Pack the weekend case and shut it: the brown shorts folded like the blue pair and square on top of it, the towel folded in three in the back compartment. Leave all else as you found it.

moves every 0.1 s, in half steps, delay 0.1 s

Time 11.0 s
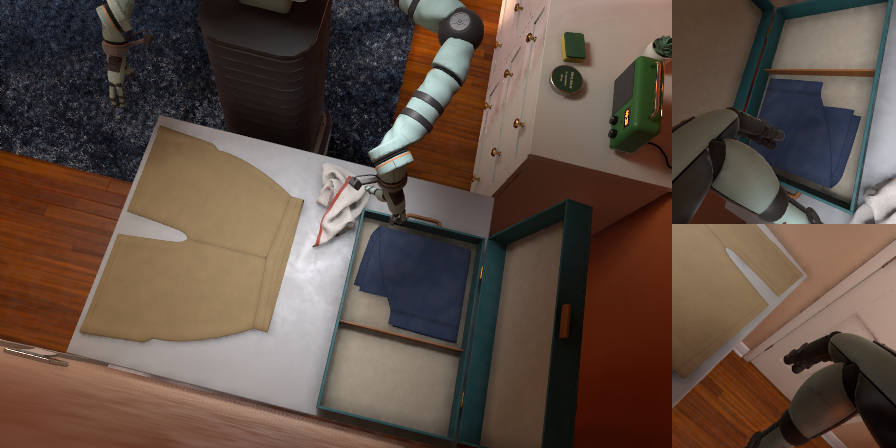C572 R372833457500600500477500403081t513490603i518589604m503590605e381794553 L545791360474593525434464566081t513510603i518411604m503411605e573722429

L531506495502492501500
L516504500502496501500
hold
L499500502
hold
R500502500t500502501i500498501m500497500 L497502501t500498501i500502501m500503500
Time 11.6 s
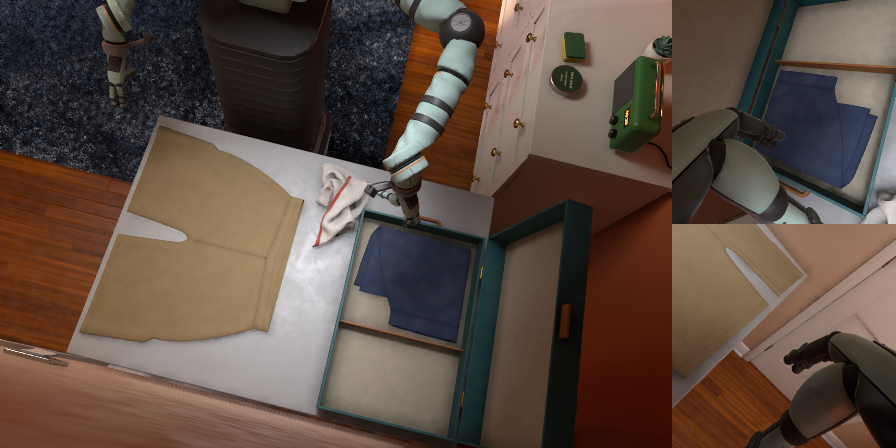C572 R372833457500600500477500403081t513490603i518589604m503590605e381794553 L549792360472593526432462562081t513510603i518411604m503411605e574722429

R499500490t500508501i500492501m500492500 L488504500498504499500t500492501i500508501m500508500
R500498477t500511501i500489501m500488500 L478506498497508498500t500489501i500511501m500512500
R502494462t500507500i500489500m500489500 L466510494494514499500t500493500i500511500m500511500e489494491
R503492448t500505500i500496500m500495500 L454514491492518498500t500495500i500504500m500505500
R502488438t500501500 L446518488492520498500t500499500m500501500
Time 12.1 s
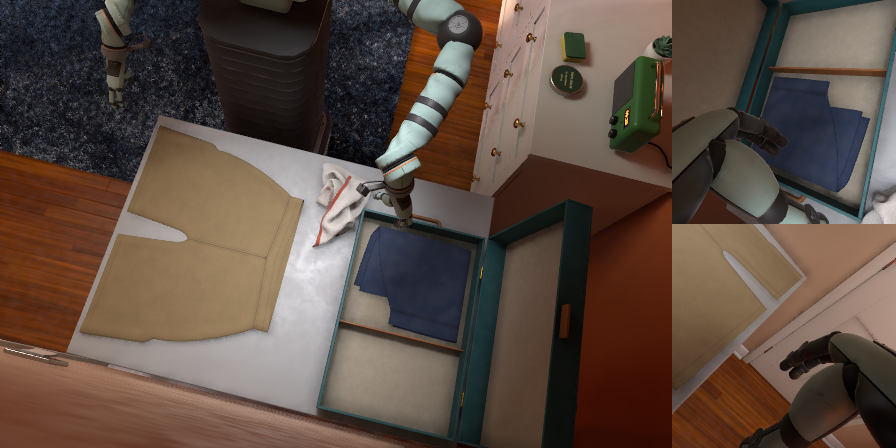C572 R372832452500600500477500403066t513499605i518578605m503579605e380796548 L545793359475594525435465568067t513501605i518422605m503421605e572723428

R503488434t500510501i500495501m500497500 L443520489492522498500t500490501i500505501m500503500
R505486430t500503500i500499500m500499500 L441518490491524499500t500497500i500502500m500501500
R505486430t500508500i500496500m500497500 L441518490489524498500t500492500i500504500m500503500
R505486430t500498499i500502499m500501500 L441518490489524498500t500502499i500498499m500499500
R505486430m500501500 L441518490489524498500m500499500
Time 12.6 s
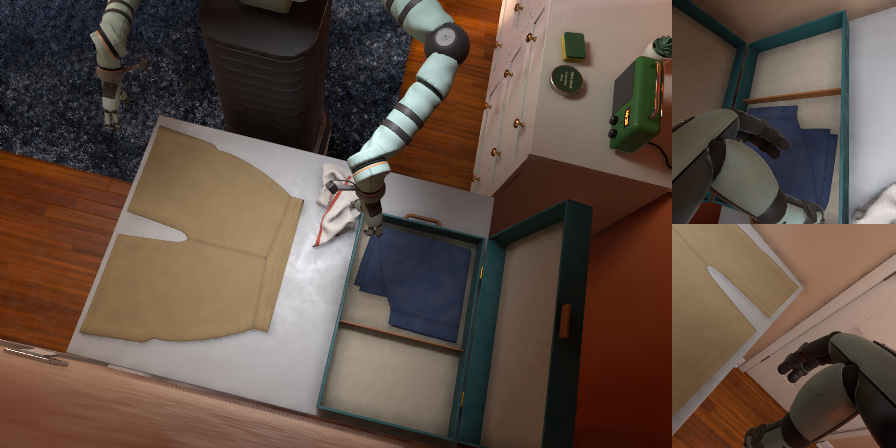C572 R373829433500600501477501403057t513506605i518574606m503576605e377801528 L529798355482596522451472583057t513494605i518426606m503425605e566726423

R504486432t500496500i500502500m500501500 L441518490490524497500t500504500m500499500
R504486432 L441518490492524498500
R505486430 L441518490491524499500
R505486430 L441518490489524498500
R505486430497502501500 L441518490489524498500
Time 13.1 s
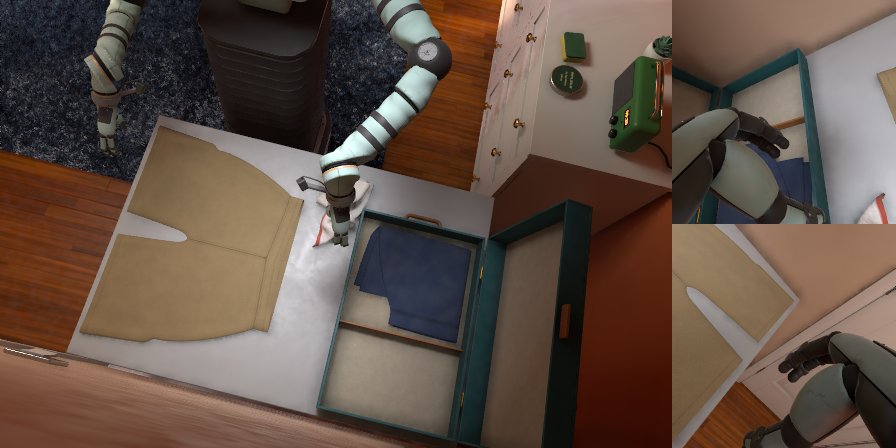C572 R374824413500600501477501403061t513503605i518576606m503576605e377801507 L513803351490598517471480594061t513497605i518424605m503424605e558731418

R505484430 L442518488491524499500
R506484433 L443518489491524499500
R506486433 L442518491489524498500e461508483
R505486430 L441518490489524498500e458508484
R505486430 L441518490490524497500
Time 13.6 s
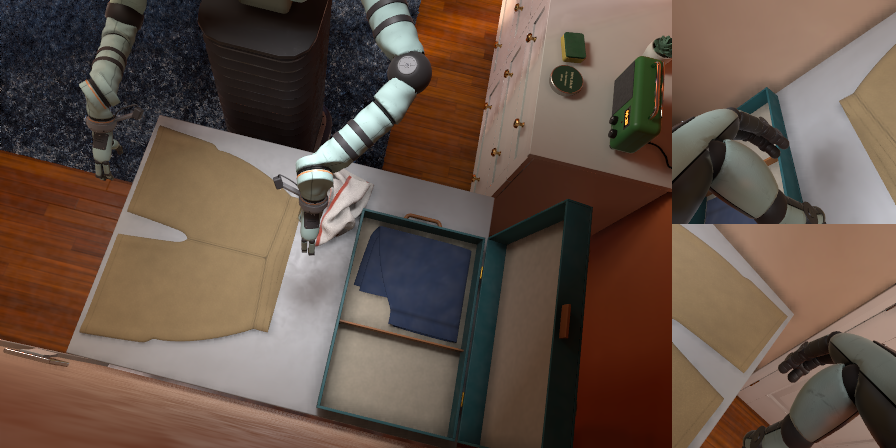C572 R376820393500600500476500403060t513503605i518576606m503576605e378796487 L496808347495599510494489599061t513497605i518424605m503424605e548736414

R505484430 L441518490490524497500
R504486432 L442518491489524498500
R504486439 L449518492491522499500
R504488447 L455516494491518499500
R504492458 L464510494494514499500
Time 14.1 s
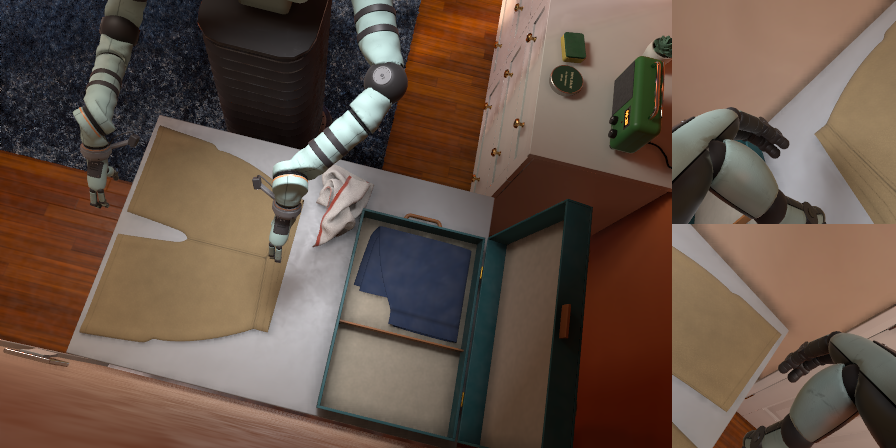C572 R377816374500600500476500403060t513503605i518576606m503576605e380787469 L480812343499600503516497599061t513497605i518424605m503424605e537742412

R503494472 L473508498496512500500
R501496487 L486504501
R499500497500502500500
hold
R501500503
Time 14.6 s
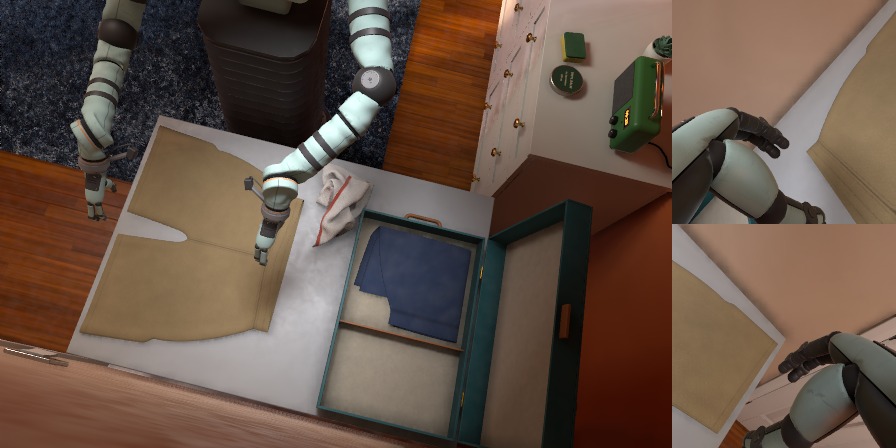C572 R377814366500600500476500403060t513503605i518576606m503576605e382782463 L474814342500600500525500597061t513497605i518424605m503424605e532744411

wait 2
R501502503 L501502503
hold
R501502503
hold
L501502503
hold
L501500503
hold
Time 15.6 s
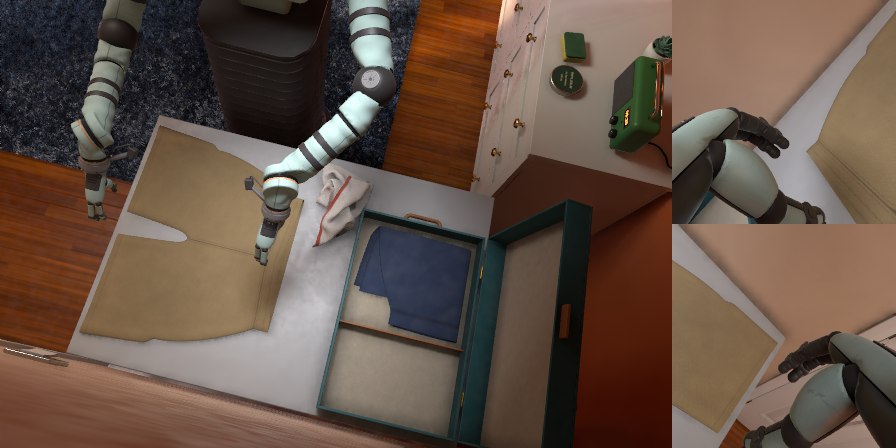C572 R378815367500600500475500403060t513503605i518576606m503576605e382782463 L474814342500600500525501597061t513497605i518424605m503424605e532745411

R501500503e499502495 Le502496497
Re497508493
R499500502e498512492 L501500503e505502496
Re498512492 Le506500494
Re496516491 Le508504495
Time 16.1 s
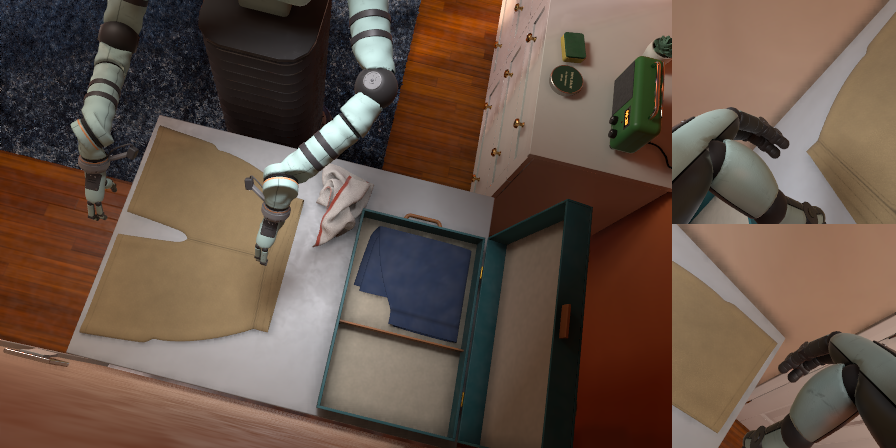C572 R378814367500600500475500403060t513503605i518576606m503576605e382784462 L474814342500600499525501597061t513497605i518424605m503424605e533745411

Re497520489 Le509506494
R501498503e498522487 Le509506494
Re497524486 L501498503e509508494
Re498526485 Le511508493
Re499528483 Le510510492
